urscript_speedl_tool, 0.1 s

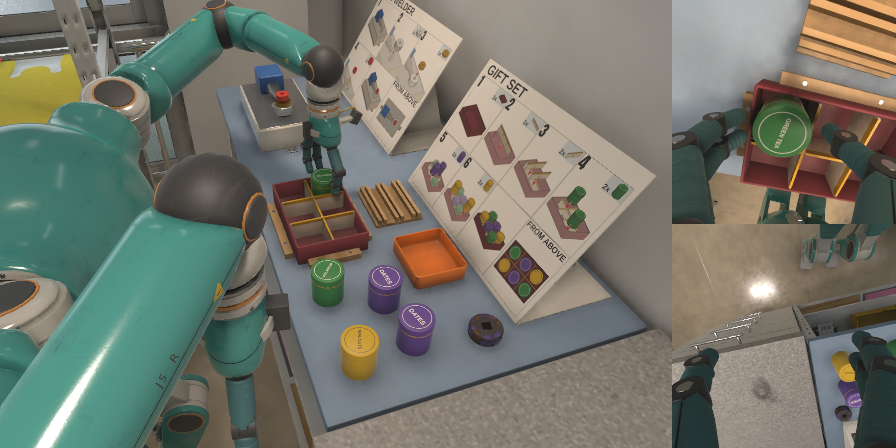R -84 445 265, 0 100 0, -14 0 99, 126, tips 0 -75 146, 12 74 147, -12 74 147. L -22 591 841, 0 100 1, 48 1 -88, 74, tips 0 46 145, 12 -45 147, -12 -45 146. Base. Camera 1517, 0 65 76, 100 0 0

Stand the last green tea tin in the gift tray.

speedl(in_tool([0.000, 0.000, 0.000, 0.00, 0.00, 0.00]), a=5) # right
rq_move(0) # right
set_thumb([0.000, 0.000, 0.000]) # right
set_index([0.000, 0.000, 0.000]) # right
set_middle([0.000, 0.000, 0.000]) # right
speedl(in_tool([-0.007, 0.021, -0.092, 0.00, 0.00, 0.00]), a=5) # left
rq_move(101) # left
set_thumb([0.000, 0.000, 0.000]) # left
set_index([0.000, 0.000, 0.000]) # left
set_middle([0.000, 0.000, 0.000]) # left
set_base([0.000, 0.000, 0.00])
